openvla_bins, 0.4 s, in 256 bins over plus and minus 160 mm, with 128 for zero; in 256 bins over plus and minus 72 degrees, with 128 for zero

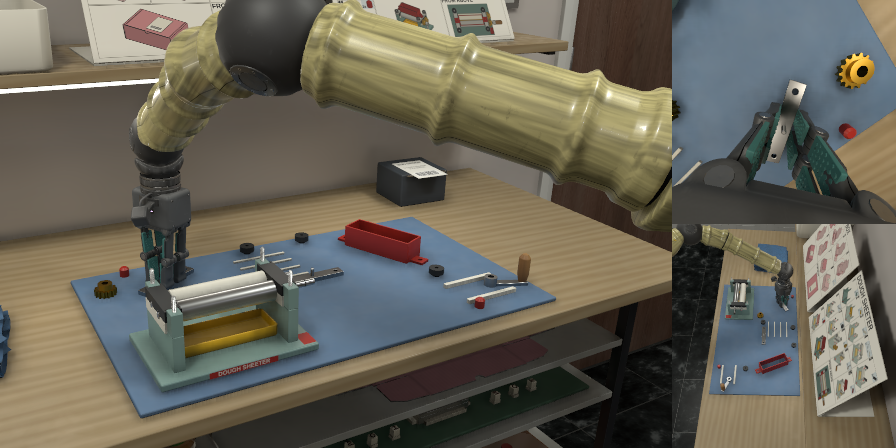R -284 80 1231, -3 93 36, -86 -21 46, 20. Base. Camera 562, 3 -93 -37

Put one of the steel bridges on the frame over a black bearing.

129 117 121 128 126 127 24 128 128 128
